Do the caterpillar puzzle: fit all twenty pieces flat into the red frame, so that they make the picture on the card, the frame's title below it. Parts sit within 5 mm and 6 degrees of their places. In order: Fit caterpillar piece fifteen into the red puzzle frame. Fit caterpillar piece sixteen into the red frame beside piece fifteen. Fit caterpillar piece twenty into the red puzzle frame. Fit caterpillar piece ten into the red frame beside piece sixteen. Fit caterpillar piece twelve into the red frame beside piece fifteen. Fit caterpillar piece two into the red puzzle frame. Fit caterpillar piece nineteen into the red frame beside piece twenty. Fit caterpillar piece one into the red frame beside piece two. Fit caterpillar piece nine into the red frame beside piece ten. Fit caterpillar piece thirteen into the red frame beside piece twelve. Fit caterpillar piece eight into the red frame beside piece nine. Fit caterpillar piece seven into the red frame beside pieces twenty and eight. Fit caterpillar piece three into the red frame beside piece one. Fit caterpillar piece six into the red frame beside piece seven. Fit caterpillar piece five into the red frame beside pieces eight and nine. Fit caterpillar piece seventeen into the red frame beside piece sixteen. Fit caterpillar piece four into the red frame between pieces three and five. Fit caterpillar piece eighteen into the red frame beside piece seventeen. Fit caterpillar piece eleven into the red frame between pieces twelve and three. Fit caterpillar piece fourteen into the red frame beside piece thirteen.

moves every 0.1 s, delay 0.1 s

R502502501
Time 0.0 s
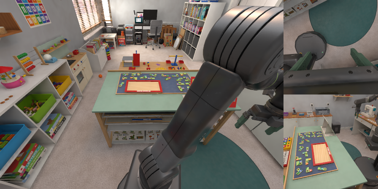C541 R626607318500600500596500473110e548511300 E515541

R502499501
R501492501e486487493
R501484501e486478493
R502478500e486473493
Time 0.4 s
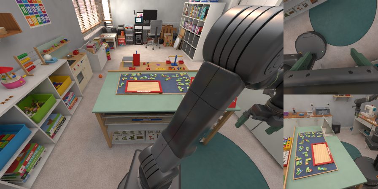C541 R626606318500600500596500473110e548512300 E515541

R502476500e486474493
R502478501e486474493
R501479501e486474493
R502480501e486474493
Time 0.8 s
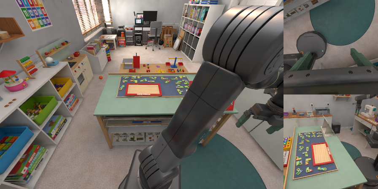C541 R626605318500600500596500473110e548512300 E515541

R502484501e487475494
R502492501e489480494
hold
hold
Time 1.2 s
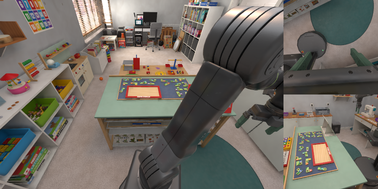C541 R626607318500600500596500473110e548511300 E515541

hold
hold
hold
B503501502
B511505508
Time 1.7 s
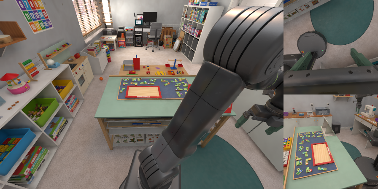C540 R626607318500600500596500473110e548511301 E515541

B523510515
B534516523
B543520529
B550524534
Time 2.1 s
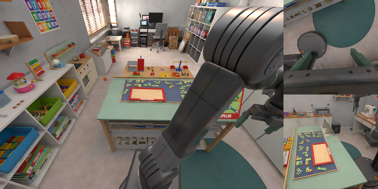C540 R626607319500600500596500474110e549511298 E515541

B555526537
B558528539
B559528540
B557528539
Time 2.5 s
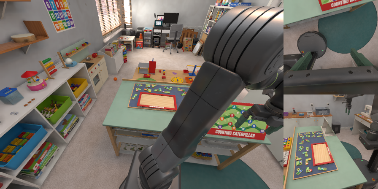C541 R626607318500600500596500474110e549511297 E515541

B552525536
B546522531
B538516525
B527512519
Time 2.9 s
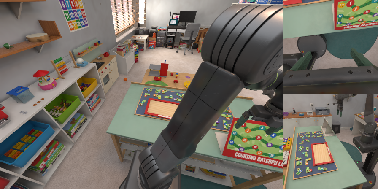C541 R623608315499600499596500474110e542510293 E515541

B516508512
hold
hold
hold
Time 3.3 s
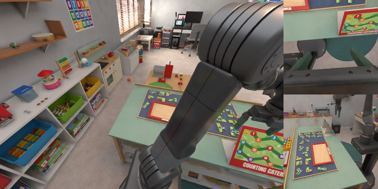C541 R622607315500600500596500473110e540510295 E515541

hold
hold
hold
hold
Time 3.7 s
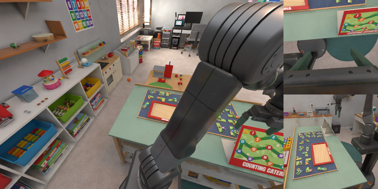C541 R622607315500600500596500473110e540510296 E515541

E496500
E478501
E448503
E414504
E386506
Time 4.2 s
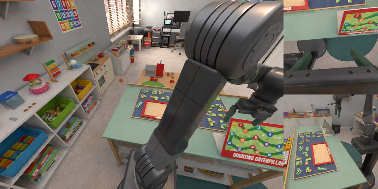C541 R611607330500600500599500485110e532509300 E508541

E369506
E367506
E381506
E408505
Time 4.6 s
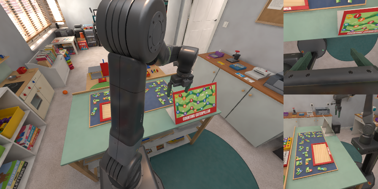C543 R534606375500600500590500544110e485509306 E474543

E444503
hold
hold
hold
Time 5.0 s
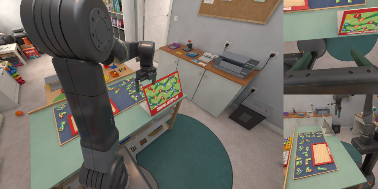C544 R505606379500600500580500561110e471509302 E463544

hold
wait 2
R497499504500500500460
R494500511500500500460
R490503522500500500460
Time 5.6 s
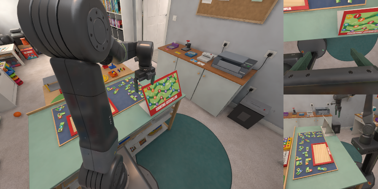C544 R504606380500600500579500561110e470509303 E462544

R487505531500500500460
R483510539500500500460
R481515543500500500465
R480521545
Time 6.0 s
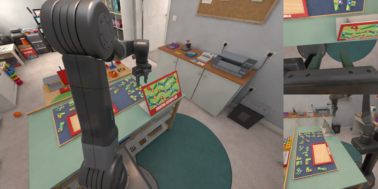C544 R499608393500600500579500561039e470512313 E462544

R480526546
R481532545
R481537545
R481542545
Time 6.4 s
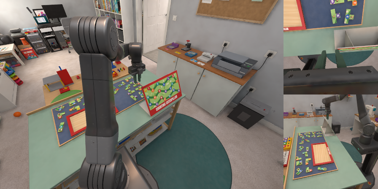C544 R491620413500600499579501561025e469522332 E462544

R481548545
R481554545
R481559545
R482564545
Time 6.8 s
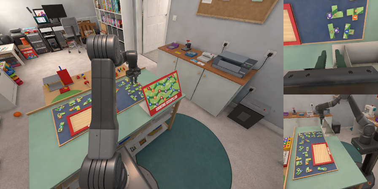C544 R483640433500600499579501561025e465539353 E462544

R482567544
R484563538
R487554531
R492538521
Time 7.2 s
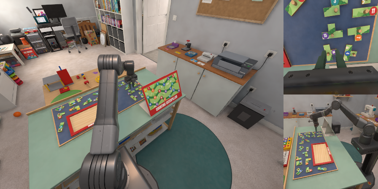C544 R475668451500600499579501561025e461565371 E462544

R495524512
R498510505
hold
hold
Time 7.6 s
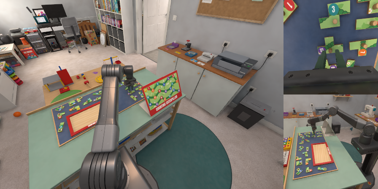C544 R473680458500600499579500561025e460579376 E462544

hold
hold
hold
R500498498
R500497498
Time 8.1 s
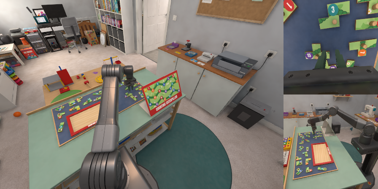C544 R473680458500600500579500561025e460579376 E462544

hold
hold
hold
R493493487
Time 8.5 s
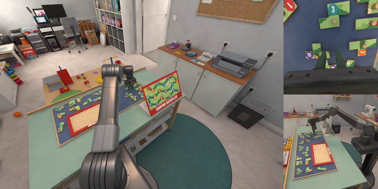C544 R473680458500600500579500561025e460578376 E462544

R486488476
R483493473
R486506476
R492508485
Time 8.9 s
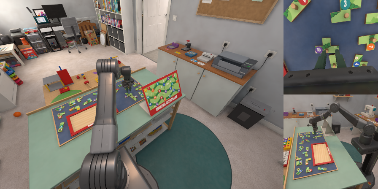C544 R468678449500600500579500561025e457569373 E462544

hold
hold
hold
R500503499
R500508499
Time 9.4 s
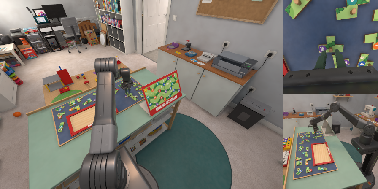C544 R466680447500600500579500561025e456567372 E462544

R500511499
R500511500
R500509499
R500506499
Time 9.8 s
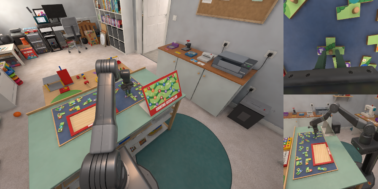C544 R466684447500600500579500561025e456570373 E462544

R500502499
hold
R500499499500501500475
hold
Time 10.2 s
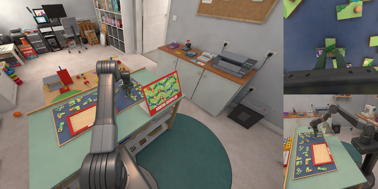C544 R466686447500600500579500561025e456571374 E462544

hold
hold
hold
hold
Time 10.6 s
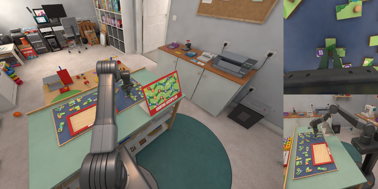C544 R467686447500600500580500560011e456571374 E462544

hold
hold
R499489498
R499480498
R495475494
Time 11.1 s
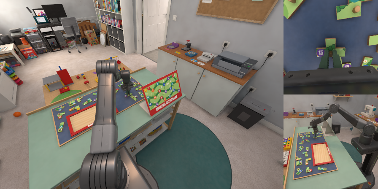C544 R466683447500600500580500560011e456570373 E462544

R489477487500499500500
R479481475
R470487465
R462492457
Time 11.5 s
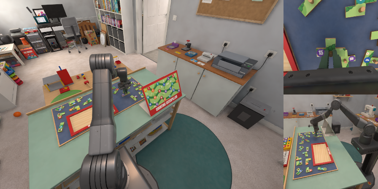C544 R460675440500600500579500561011e453560368 E462544

R458495452500499500500
R457497450
R457497450499499500500
R457498451
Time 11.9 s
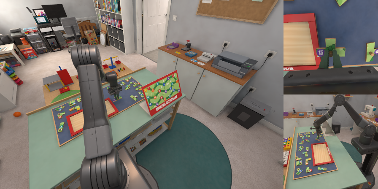C544 R440673417500600500579500562011e441545355 E462544

R457499451
R457499451500499500500
R457499451
R457500450
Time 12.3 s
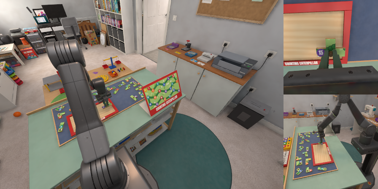C544 R421673397501600500578499563011e429538344 E462544

R457501450499499501500
R457501451
R459502452
R464503458500499500500
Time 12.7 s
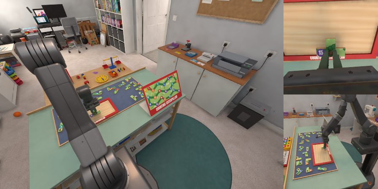C544 R405674378500600500577500563011e420536335 E462544

R470504466
R480507477
R488509486
R495511493
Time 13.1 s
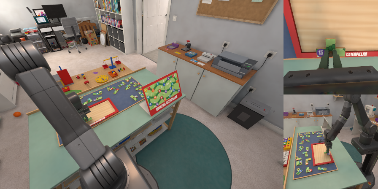C544 R393677365501600500577500564011e410536327 E462544

R499512497
R501509500
R501505500
hold
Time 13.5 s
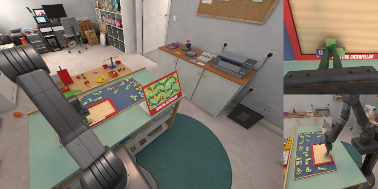C544 R393681365500600500577500564011e408538328 E462544

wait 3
R501499500
R501500501
hold
hold
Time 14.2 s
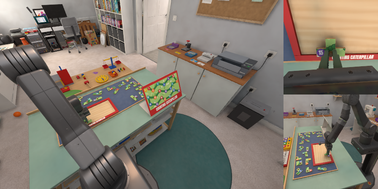C544 R393681365500600500577500564011e408539329 E462544

R501499499
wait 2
R501501499
R501503499
R501504499
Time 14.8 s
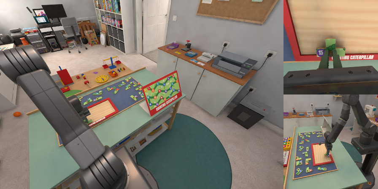C544 R393682365500600500577500564011e407539329 E462544

R501505499
R501505499
R501504499
hold
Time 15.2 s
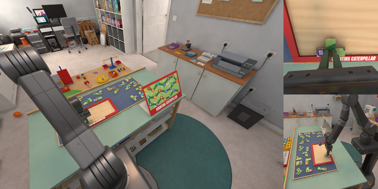C544 R393684365500600500577500564011e406541330 E462544

hold
hold
R501500499500500501510
R501500499500500501509
hold
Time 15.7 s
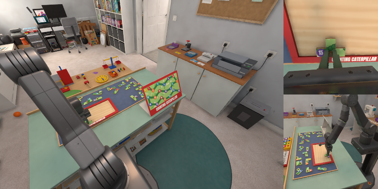C544 R393685365500600500577500564011e406541330 E462544

hold
hold
hold
R500494500
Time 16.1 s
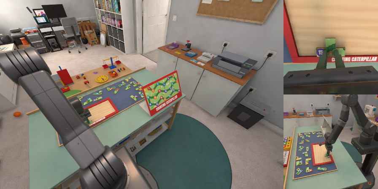C544 R393685364500600500577501564020e406541330 E462544

R500486500
R497481501500500500505
R490480503
R477483507
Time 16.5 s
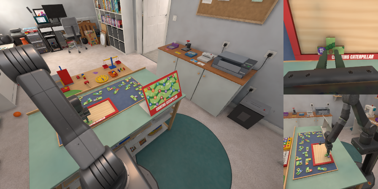C544 R393680365500600499577501564020e408538328 E462544

R463488512
R451493517500501500500
R442495520
R438497520500501500500
